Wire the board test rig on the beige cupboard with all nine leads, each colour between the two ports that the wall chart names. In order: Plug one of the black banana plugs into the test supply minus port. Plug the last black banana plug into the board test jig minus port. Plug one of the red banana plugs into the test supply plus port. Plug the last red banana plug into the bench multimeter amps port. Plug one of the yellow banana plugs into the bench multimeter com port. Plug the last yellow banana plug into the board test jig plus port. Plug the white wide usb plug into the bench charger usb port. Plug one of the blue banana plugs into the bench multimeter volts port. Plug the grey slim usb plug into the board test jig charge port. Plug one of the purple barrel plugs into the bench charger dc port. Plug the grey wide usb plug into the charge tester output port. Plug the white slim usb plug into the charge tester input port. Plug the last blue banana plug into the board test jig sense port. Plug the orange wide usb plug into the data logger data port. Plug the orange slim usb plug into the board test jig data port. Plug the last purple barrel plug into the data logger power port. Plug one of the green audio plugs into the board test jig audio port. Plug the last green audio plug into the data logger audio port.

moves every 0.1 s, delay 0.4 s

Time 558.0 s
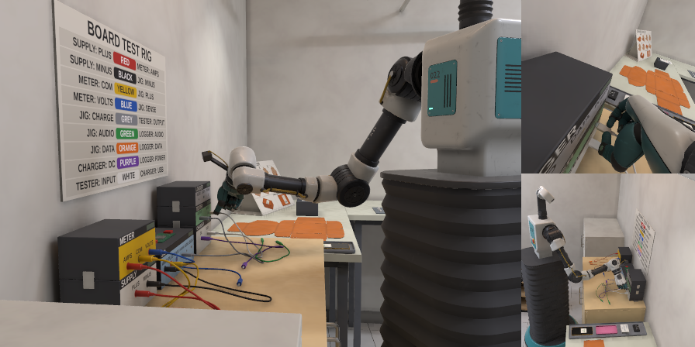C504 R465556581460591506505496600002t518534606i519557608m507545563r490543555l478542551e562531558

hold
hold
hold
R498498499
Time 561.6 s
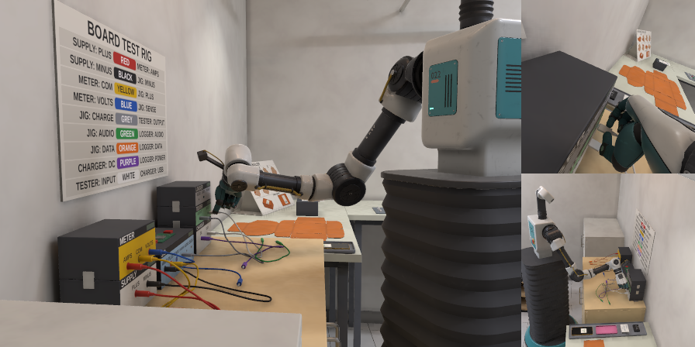C504 R464555582467594505505497600002t517534607i519557608m507545563r490543555l478542551e559530556

R497500498501500506500
R496497498499500493500
R495494498498500484500
R494494498498500483500
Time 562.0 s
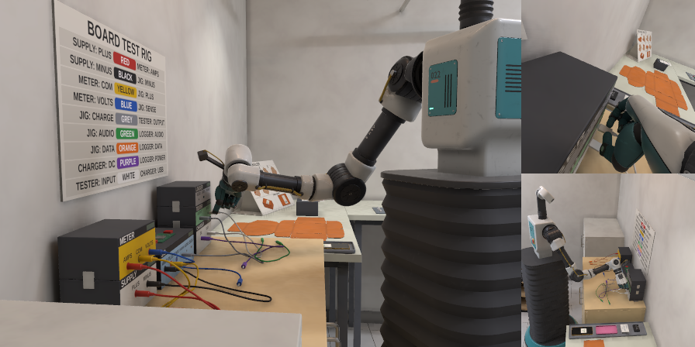C504 R464556582461592506505496600002t517534607i519557608m507545563r490543555l478542551e559530557

R495497498499499493500t505520488
R497500498500499506500
R498502498502499514500
R498502498502500514500
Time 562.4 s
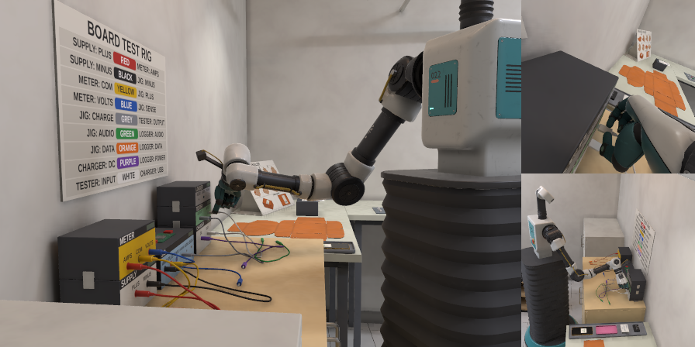C504 R464555582468595505505497600002t517534607i519557608m507545563r490543555l478542551e558530556

R497500498501500504500
R496497498499500494500
R496497498499500496500
R496499498500499503500
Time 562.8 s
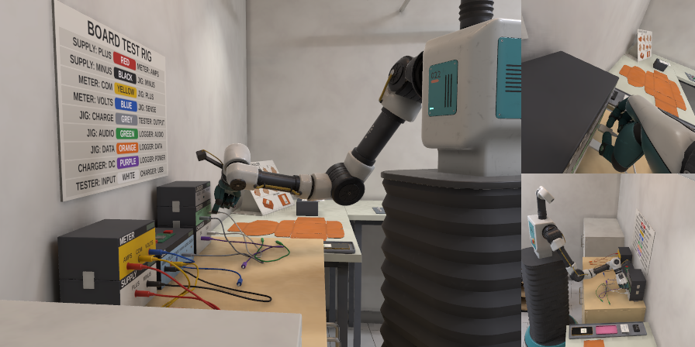C504 R464555582463593505505496600002t517534607i519557608m507545563r490543555l478542551e558530556

R497500498501499506500
hold
hold
R496499498500500501500
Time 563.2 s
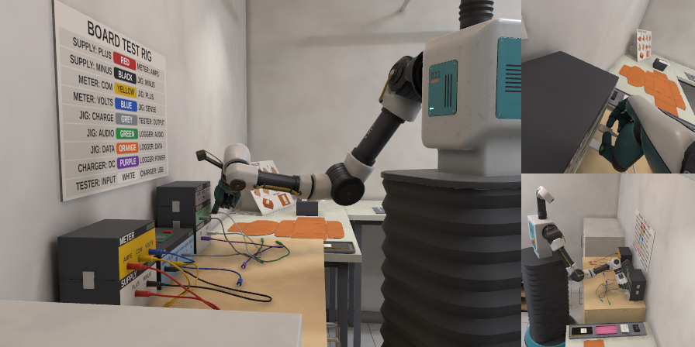C504 R464555582464593505505497600002t518534607i519557608m507545563r490543555l478542551e558530556

Rt503516491i503485490
R499497499t501506497i501494497
R501497500t500499500i500501500
R501497500500500499500t500497500i500503500
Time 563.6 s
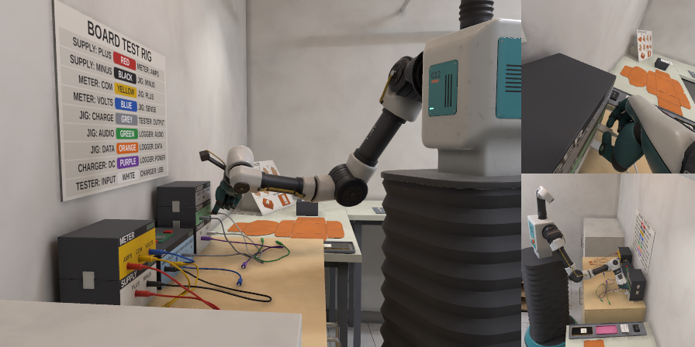C504 R464556582460592506505496600002t518534607i519557608m507545563r490543555l478542551e560530557

R502498499t500495500i500505500
R507499497499502501500t500497500i499506500m500499502r500499502l500499501
R512500496498505503500t500499500m500499506r500499504l500498504
R514503496498507503500r500498507l501497504
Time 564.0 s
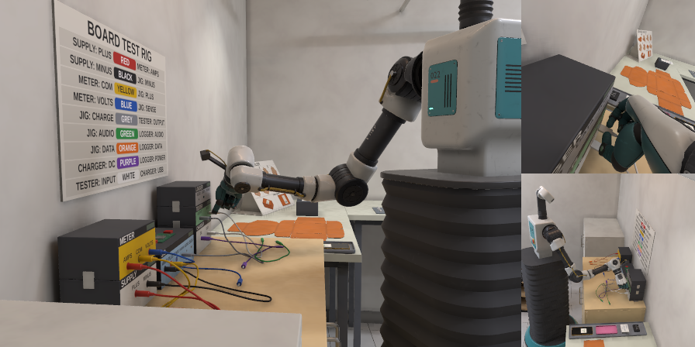C504 R464555582459591505505496600003t518534607i519557608m507545563r490543555l478542551e561531558

R512504497498506503500m500500506r500499504l501499505
R508503498498504502500m500500506
R503500499499502501500r500500502l500500502
R500498499l500500502
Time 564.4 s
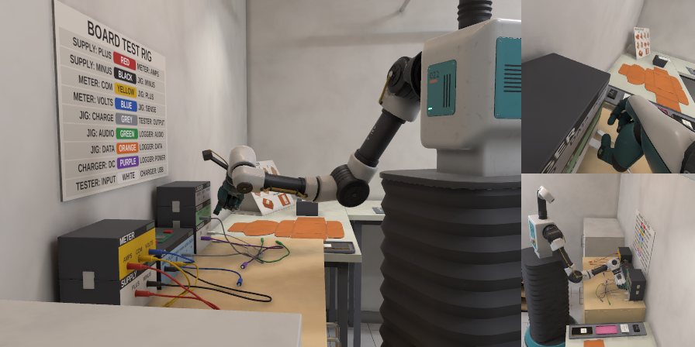C504 R466556581458591506509498600008t518530607i518563608m507544566r490542558l478540553e562531558

Ri500499500m500500501r500500502
Rr500500502l501500502
Rr500500502
R502499500
